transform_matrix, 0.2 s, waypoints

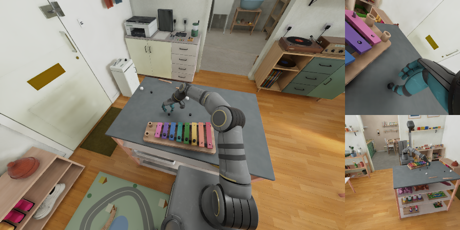R 512 328 51, 0 0 -100, -12 99 0, 27, tips 13 20 105, 17 59 105, 4 59 105. Base. Head 15 52. Camera 30 161 664, 58 17 -79, 26 -97 -1
matrix: -0.993 -0.117 -0.001 0.512 -0.117 0.993 -0.004 0.328 0.001 -0.004 -1.000 0.051; gripper: 0.027; thumb: 0.013 0.020 0.105; index: 0.017 0.059 0.105; middle: 0.004 0.059 0.105
base: 0.000 0.000 0.000
head: 0.263 0.908

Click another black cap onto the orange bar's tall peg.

matrix: -0.993 -0.117 -0.001 0.512 -0.117 0.993 -0.004 0.328 0.001 -0.004 -1.000 0.034; thumb: 0.013 0.020 0.104; index: 0.017 0.058 0.105; middle: 0.003 0.060 0.105
head: 0.261 0.908
